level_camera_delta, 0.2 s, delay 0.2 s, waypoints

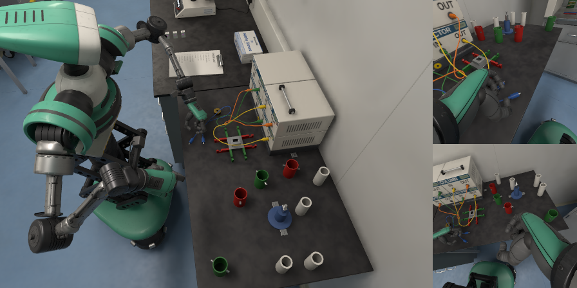R -155 748 429, -5 73 68, 92 30 -25, 14, tips 17 27 106, 17 67 108, 7 44 74, -10 40 66, -21 40 59. L -108 980 755, -25 85 -45, -87 0 49, 13, tips 17 -27 106, 18 -67 108, 6 -43 74, -10 -41 66, -21 -39 59. Base. Camera 1016, 0 82 58, 100 1 0

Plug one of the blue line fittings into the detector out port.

R500500500500501500499t500500500m500500500r500500500l500500500 L490525475500500500501t499498500i500500500m500500500r500500500l501499500 B500500500
